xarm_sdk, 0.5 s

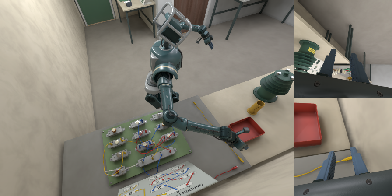R 566 -560 150, 73 4 -68, 41 -82 40, 32. L 449 376 201, 63 -6 -77, 10 99 0, 30. Base. Camera 115 -897 1005, -19 57 -80, 98 20 -9
right.set_servo_cartesian([566.4, -559.6, 149.8, 149.5, -38.0, 46.8])
right.set_gripper_position(250)
left.set_servo_cartesian([448.6, 375.9, 201.3, -180.0, 39.3, 174.2])
left.set_gripper_position(234)
base.move(0.0, 0.0, 0.0)

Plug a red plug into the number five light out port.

right.set_servo_cartesian([563.2, -656.9, 85.7, 176.2, -48.7, 6.6])
right.set_gripper_position(254)
left.set_servo_cartesian([448.5, 375.9, 201.4, -180.0, 39.3, 174.2])
